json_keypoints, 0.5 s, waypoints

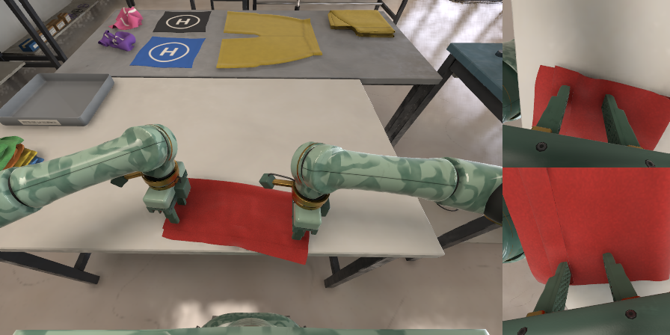R 350 -109 17, -10 2 -99, 99 -13 -10, 42. L 390 182 18, -12 1 -99, 99 -12 -12, 42. Base. Head 0 54. Camera 158 0 516, 59 0 -81, 0 -100 0
{"right": {"points": [362.5, -111.4, 136.0, 319.9, -105.1, 19.8, 381.0, -112.8, 13.5]}, "left": {"points": [404.3, 180.4, 136.7, 420.5, 178.2, 13.8, 359.7, 185.5, 21.2]}, "base": [0.0, 0.0, 0.000], "head": [-0.002, 0.943]}

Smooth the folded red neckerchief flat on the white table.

{"right": {"points": [350.2, -110.6, 133.9, 305.9, -106.3, 18.2, 367.0, -111.6, 11.1]}, "left": {"points": [381.1, 181.2, 136.4, 395.5, 179.3, 13.4, 334.7, 184.4, 21.6]}, "base": [-0.1, 0.0, 0.000]}
